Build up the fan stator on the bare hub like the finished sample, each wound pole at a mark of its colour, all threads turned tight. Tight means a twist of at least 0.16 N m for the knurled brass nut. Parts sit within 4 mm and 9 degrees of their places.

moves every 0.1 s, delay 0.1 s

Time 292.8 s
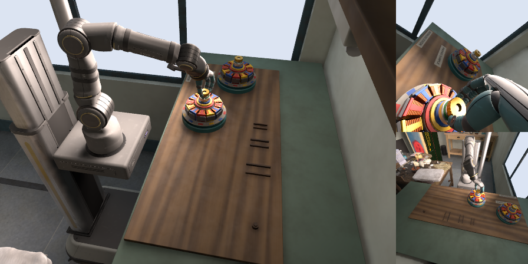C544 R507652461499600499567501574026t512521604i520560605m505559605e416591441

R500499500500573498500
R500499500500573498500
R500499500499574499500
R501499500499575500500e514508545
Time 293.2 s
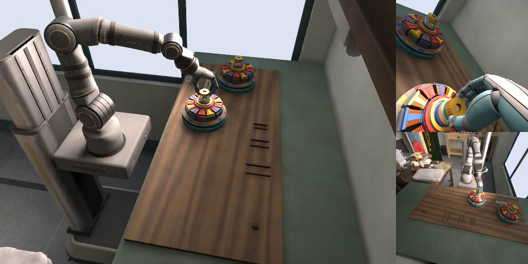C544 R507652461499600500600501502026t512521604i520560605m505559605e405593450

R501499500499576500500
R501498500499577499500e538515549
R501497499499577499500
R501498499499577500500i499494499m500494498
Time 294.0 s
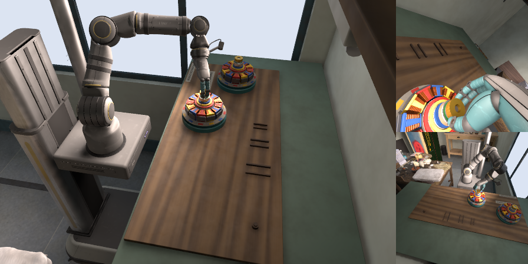C544 R507651461501600500494500400027t511519604i520559605m505559605e428607481

R500500499501518501500t501499500i500503500m500502500
Rt501498500i500503500m500502500
R500499499500487500500i500501500m500502500
R500499499500463500500m500502500e466478491
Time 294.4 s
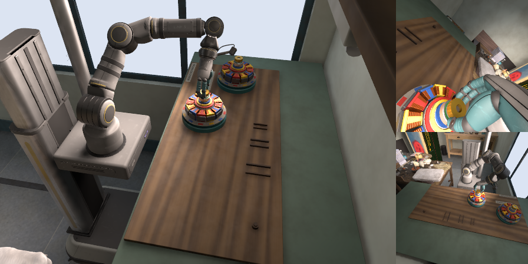C544 R508652461500600500460500408032t511518604i520563605m505562606e438613483

R500498499500441500500t501498500i500501500
R499498499500429500500i500501500
R500499499500425500500
R500501500500424501500e446466443
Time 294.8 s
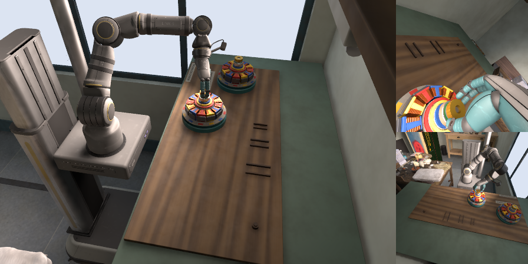C544 R508651461500600500508500400035t512516604i520563605m505564606e425605478

R501503500500423501500e453475446
R501503501500423500500
R501502500500424500500
R500500500500426499500
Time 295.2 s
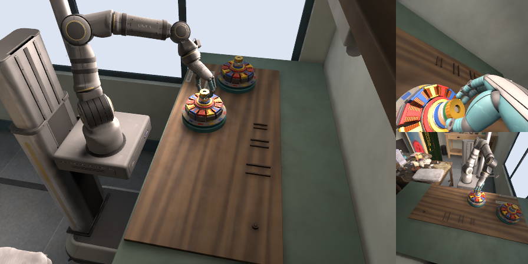C544 R508652461499600500579501439036t512515604i520564605m505564606e409595461

R501500498500427499500
R501499498500427499500
R502499497500427499500
R502499498500425499500
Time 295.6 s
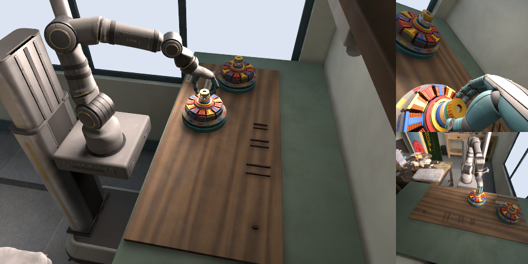C544 R507652461498600500599501515036t512515604i520564605m505564606e406592447

R502499498501424498500
R502499499501423498500
R502499499501423499500
R501499499501423499500
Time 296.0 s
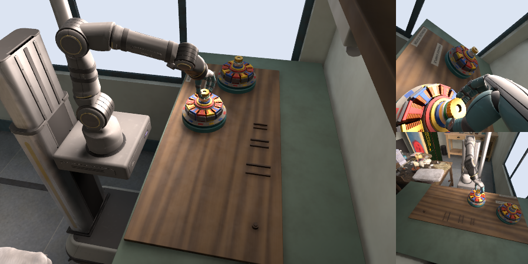C544 R507652461499600499557501582036t512515604i520564605m505564606e419591440

R501500499501423500500
R500500498501423500500
R500500498500423501500t500505500i500495500m500494500
R500500499500424501500
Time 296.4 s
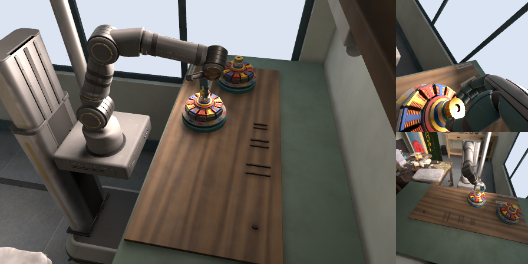C544 R508652461500600500476501597036t512515604i520564605m505564606e440596438

R500500499500435501500i500495500m500494500
R500500499501457501500t500504500i500501500m500500499
R500499498i500498500m500497499
R500499498500493500500t501508498i499495499m500495498
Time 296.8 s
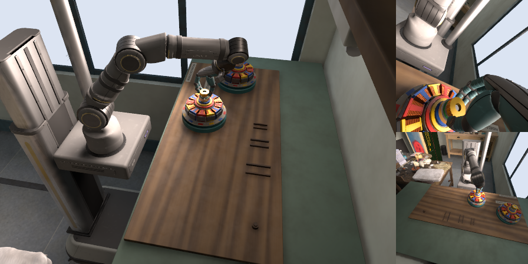C544 R508652461500600500417500555028t513519604i520561606m505559606e454604440

Rt501512497i499491498m500492498
hold
R500499499500503500500t501512497i499491498m500492497
R500499498500520500500
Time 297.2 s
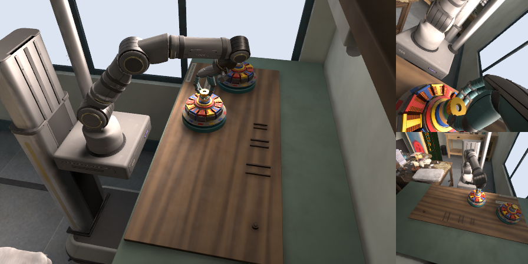C544 R508652461500600500413500550026t513521604i520560605m505559605e455605440

R500499498500542500500
R500499498500561499500m500493498
R500499498500571500500
R500499498501574500500
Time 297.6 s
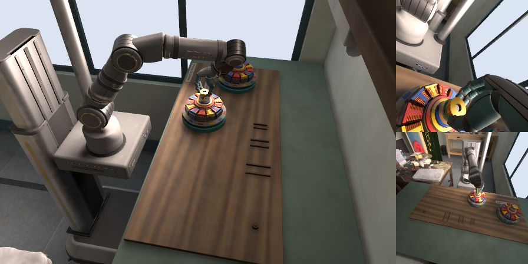C544 R508652461500600499434500575026t512521604i520560605m505559605e450601438

R500499498501575500500
R499499499501575500500
R499499499500575500500
R499499499500574500500
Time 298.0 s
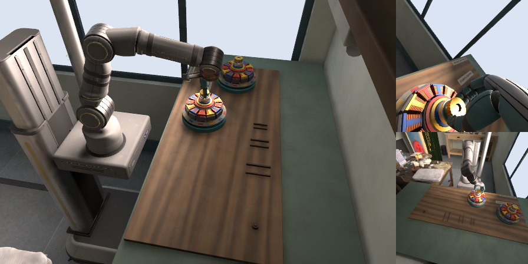C544 R508652461500600500509500600026t512520604i520559605m505558605e432594439

R499499499500574499500
R499499499500573499500
R499499499500572499500
R500499499500570499500e468506528
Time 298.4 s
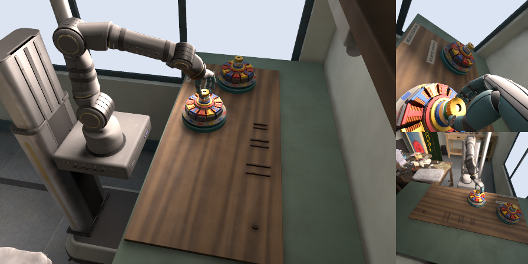C544 R507652461499600499578501562026t512521604i520559605m505559605e412591442

R500499500500570499500
R500499500500571499500
R500499500499572499500
R501499500499572499500e522505534
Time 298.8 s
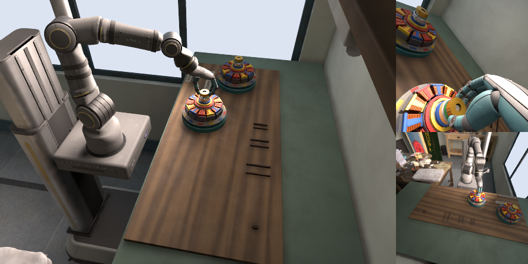C544 R507652461499600501600501491026t512521604i520560605m505559605e404593451

R501499500499571499500e534505531
R501498500499570499500e540510537
R501498499500570499500
R501498499500571500500t502507499i499496499m500496499
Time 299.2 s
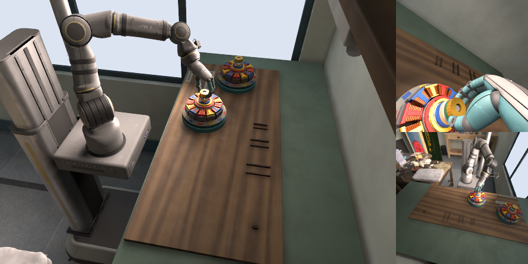C544 R507652461500600500565500424026t511520604i520559605m505559605e412595462

R501500499500572500500t501501500i499500500m500499500
R501501500500562501500t501500500i500501500m500501500
R501502499500541501500t501499500i500502500m500502500
Rt501498500i500503500
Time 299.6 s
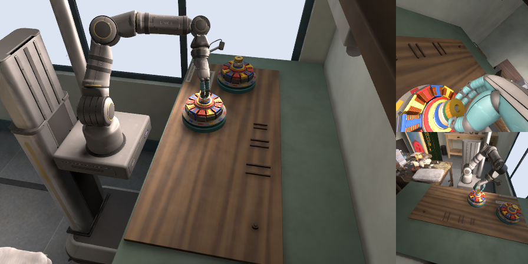C544 R507652461501600499493499400029t510519604i520560605m505560606e428606479

R500500499501507501500t501497500i500503500m500502500
R500499499501491500500i500503500m500502500
R500499498501468500500t501498500i500501500m500502500e472480484
R500498498500446500500
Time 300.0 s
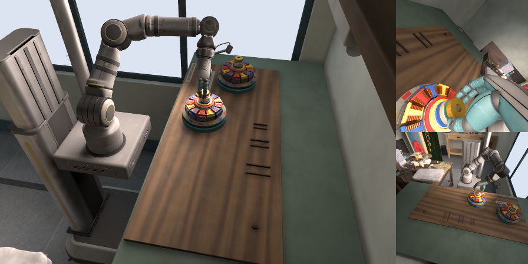C544 R508652461500600500477500403034t511517604i520563605m505562606e433609481

R499498498500433500500t501499500m500501499
R500500499500428500500e448465444
R501503500500426500500e451474448
R501504500500425501500
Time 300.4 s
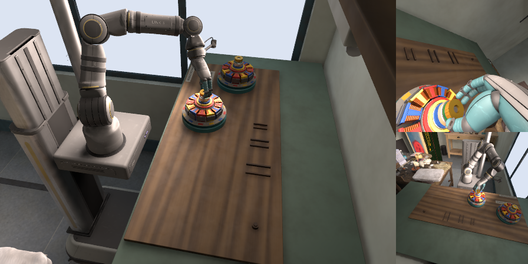C544 R507651461500600500538500408035t512516604i520564605m505564605e418598469

R500503500500424500500t500499500
R500500500500424500500
R501499498500426499500
R501499498500428499500
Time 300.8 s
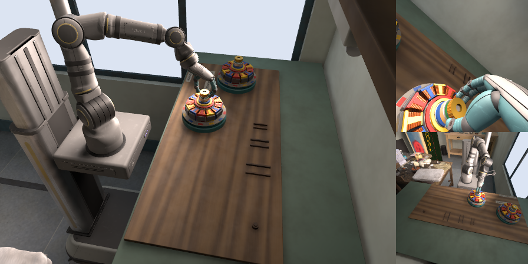C544 R507652461499600501594501466036t512515604i520564605m505564605e406593455

R502500497500429499500
R502500497500429499500
R502499498500427499500
R502499498501425498500t500503500i500497500m500498500
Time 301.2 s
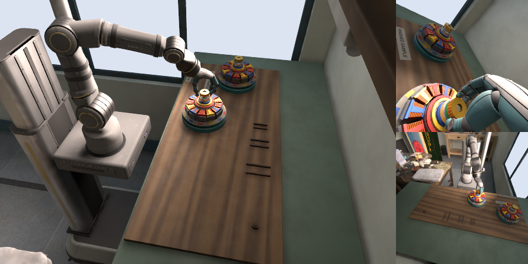C544 R507652461498600500591502542036t512515604i520564605m505564605e409592443

R502498499501423498500t500505500i500495500m500496500
R501499499501427499500i500495500m500496500
R501499498501446499500t500504500i500495500m500496500
R500500498501469500500t500499500i500499500m500496500
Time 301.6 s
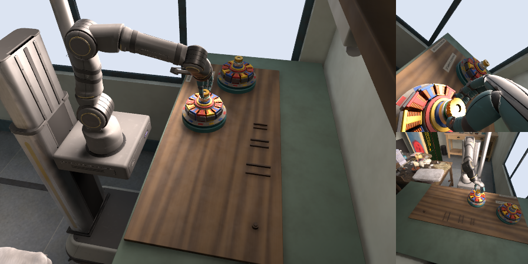C544 R508652461500600499532501595030t513518604i520560605m505561605e425592440

Rm500496500
Rt500503499i499497499m500499500
R500500499t501509499i499494499m500497499
Rt501514497i499492498m500495498
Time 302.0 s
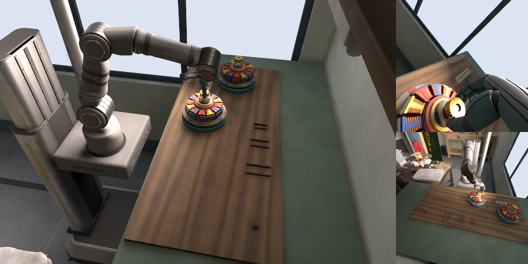C544 R508652461500600500505500600029t513518604i520560606m505559605e432594439

R500500499500513500500t502519495i499489497m500491497
R500500499500536500500t501516495m500492497
R499499499500553500500t501513497i499491498m500494498
R499499499500555500500
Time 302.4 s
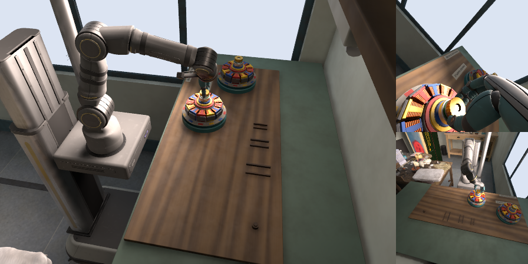C544 R508652461500600500524500597025t512520604i521559605m505558605e430593439

R500499499500549500500
R500500499500543500500t504516496i498491498m500493498
R500500499500536500500t505517496
R500499499500528499500
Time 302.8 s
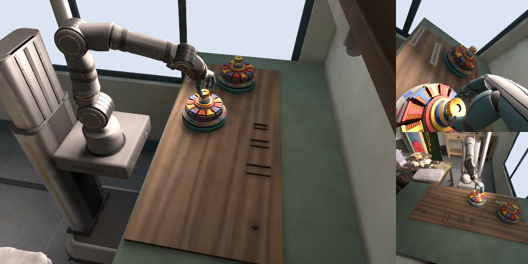C544 R508652461500600500571500571025t511520604i521558605m506558605e416591441

R501499499500520499500
R501500499500516500500t505518495i498489497m499491497
R501500499500514500500t506519494
R501500499500514500500
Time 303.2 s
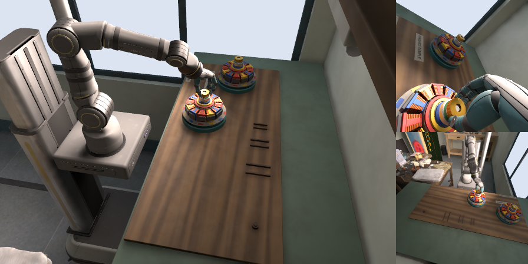C544 R507652461500600500585500552025t510521604i521558605m505558605e410591442

R500500499500496500500t507520494i497489497
hold
R501500499
hold
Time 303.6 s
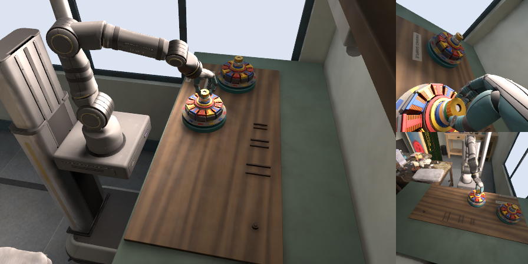C544 R507652461500600500585500553025t511521604i521558605m505558605e409591442

hold
R500500499500509500500t507524492i498486496m500489496
R500500499500517500500t507525491
R500500500500524500500
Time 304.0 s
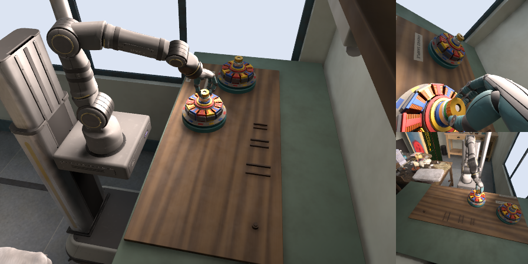C544 R507652461500600500586500551024t512521604i521558605m505558605e410591442

R501499500500527500500i497486496
R501499500500528500500
R501499499500527500500
R501500499500522499500
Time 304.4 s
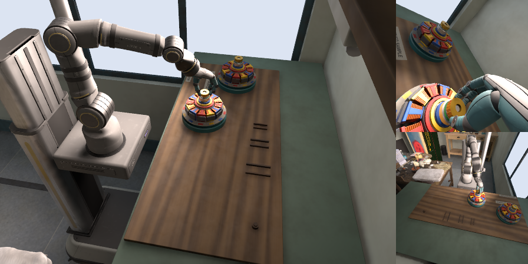C544 R507652461500600500597500525024t509521604i521558605m505558605e407592444

R500500500500517500500t512525491i497486496
R500500500500513500500
R500499500500511500500
R500499501500510500500
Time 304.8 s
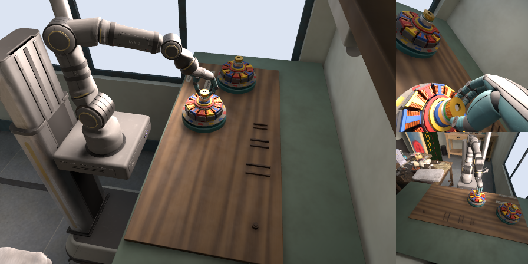C544 R507652460500600499600500507023t508522604i521558605m505557605e405592446

R500500500500500500500t514525491i496485495
hold
hold
Rt515525490
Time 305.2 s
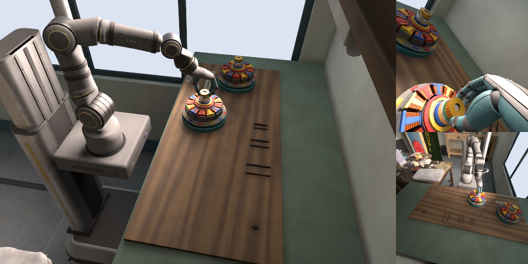C544 R508652460501600499600499505023t508522604i520558605m505556605e405592447

hold
Rt514524491m500491496
Rt507512497i499493498m500496498
Rt499500500i500499500m500500501
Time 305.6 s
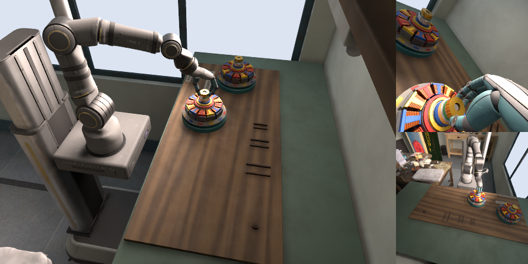C544 R507652460501600499600499506023t509521604i520558605m505556604e405592447

Rt500499500i500501500m500501500
Rt501498500i500502500m500501500
Rt501498500i500502500m500502500
Rt501497500i500503500m500503500
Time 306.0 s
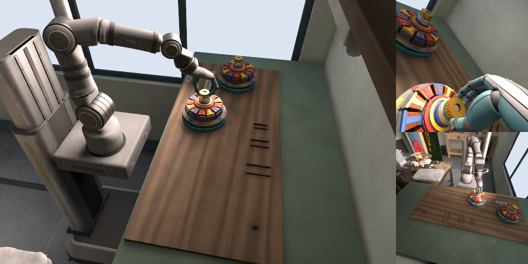C544 R507652460500600499600500505028t508519604i521561605m504559605e405592447

Rt503492500i499506500m500508500
R501500499t503494501i499504500m501509500
Rt503496501m501505500
Rm501500500
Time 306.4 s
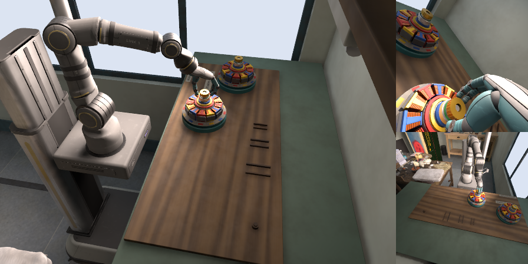C544 R507652461500600499600500505041t511513604i520565605m505567605e405592447

R500490499
R499475499500499500500i500501500m500499500
R494454498500496500500t501495500i500506500m500506500
R486437497501491500500t501493500i500508500m500508500
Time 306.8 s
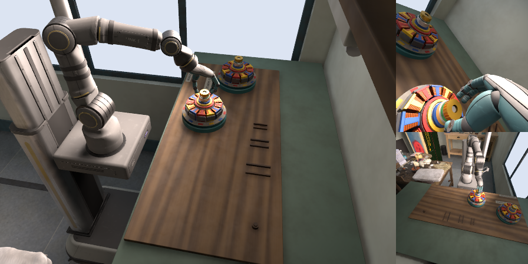C544 R507648461500600499600500506041t512512605i520566605m506566605e404592447

R481434496501488501500
R480442497501487501500m500503500
R486461497500490501500
R492479498
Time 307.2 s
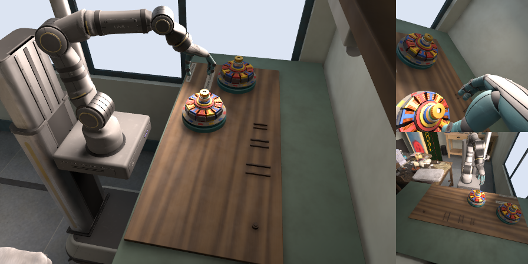C544 R502629460500600500598500518055t513506605i520573605m506573605e400593446

hold
hold
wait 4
R502500499
hold
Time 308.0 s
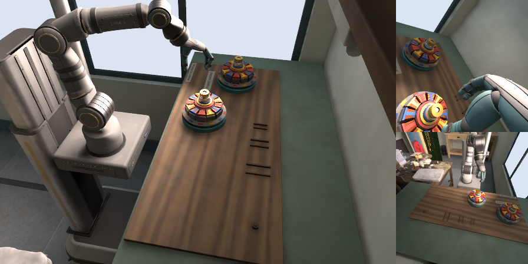C544 R500625460500600500598500521055t513505605i520573605m506573605e399593445

hold
R501500499
hold
hold
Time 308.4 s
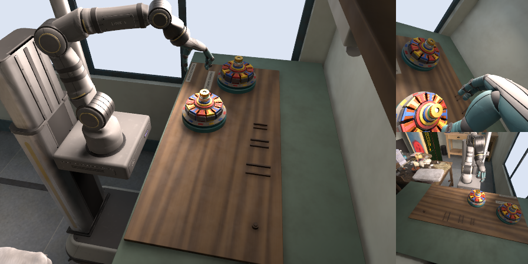C544 R501626459500600500598500521055t513505605i520573605m506573605e399593445

hold
hold
hold
hold
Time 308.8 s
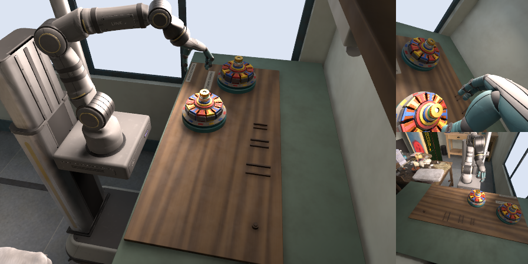C544 R501626459500600500598500521055t513505605i520573605m506573605e399593445

done
